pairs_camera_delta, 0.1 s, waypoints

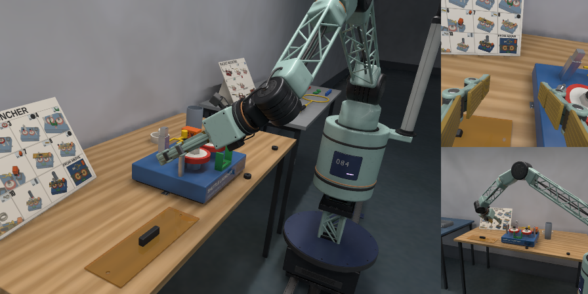R -127 13 987, -76 35 55, 47 -29 83, 92. Base. Camera 570, 9 -93 -36

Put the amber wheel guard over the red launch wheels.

position x=-10 y=+78 z=-55 rotation rx=+0.7 ry=-2.4 rz=+1.3 | base forward=+0 left=+0 turn_left=+0.0
